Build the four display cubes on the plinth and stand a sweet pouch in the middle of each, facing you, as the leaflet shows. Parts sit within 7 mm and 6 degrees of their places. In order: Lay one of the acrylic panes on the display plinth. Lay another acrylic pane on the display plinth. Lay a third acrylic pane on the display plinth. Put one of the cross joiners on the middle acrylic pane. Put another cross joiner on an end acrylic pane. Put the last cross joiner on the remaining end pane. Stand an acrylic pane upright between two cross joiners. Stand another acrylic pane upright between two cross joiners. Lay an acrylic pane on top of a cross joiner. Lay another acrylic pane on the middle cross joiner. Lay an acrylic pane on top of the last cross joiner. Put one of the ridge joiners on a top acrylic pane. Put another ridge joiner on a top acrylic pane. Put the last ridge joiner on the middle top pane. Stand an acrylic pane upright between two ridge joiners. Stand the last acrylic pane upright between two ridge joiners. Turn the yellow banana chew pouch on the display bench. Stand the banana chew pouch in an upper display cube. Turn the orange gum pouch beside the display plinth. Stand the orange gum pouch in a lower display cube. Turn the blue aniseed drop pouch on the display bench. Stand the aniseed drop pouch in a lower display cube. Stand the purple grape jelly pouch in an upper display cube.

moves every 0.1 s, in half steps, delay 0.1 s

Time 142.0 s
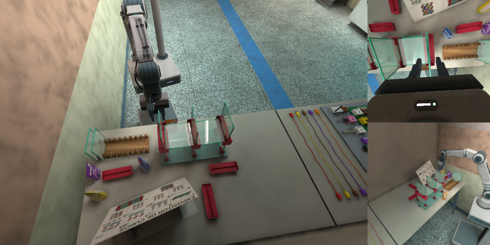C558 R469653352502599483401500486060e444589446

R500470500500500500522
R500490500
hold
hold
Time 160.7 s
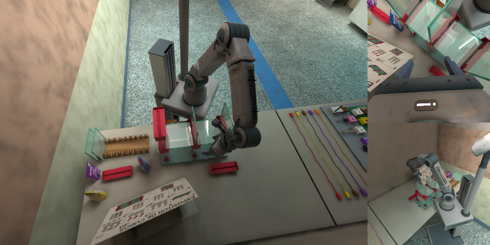C558 R529679326455586525553503584082e546591389

R570602478508456509500
R570606480507454508500
R566610487505452504500
R556612493504452502500
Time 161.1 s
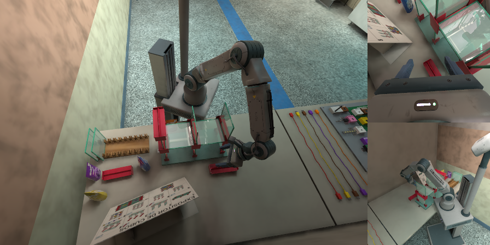C558 R544701321444582513524501597082e560602382

R544614500503452501500
R530608503501458502500e543542491
R515586503499470498500
R505556501499484498500
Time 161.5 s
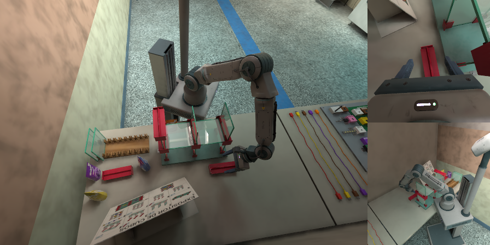C558 R552724322441580496492499600082e569612380

R500526500499492498500
R500508500
hold
hold
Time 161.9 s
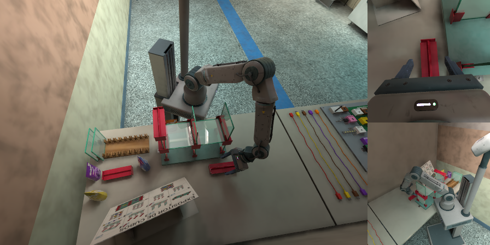C558 R552729322442581492487500599082e571613379

hold
R498516501
R499534503500502500500
R499544503
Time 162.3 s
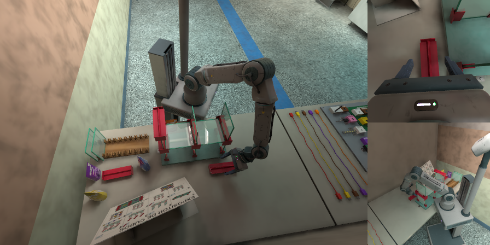C558 R552732322442581493487500599082e572615378

R500544500
R500538500
R500530500
R500516500
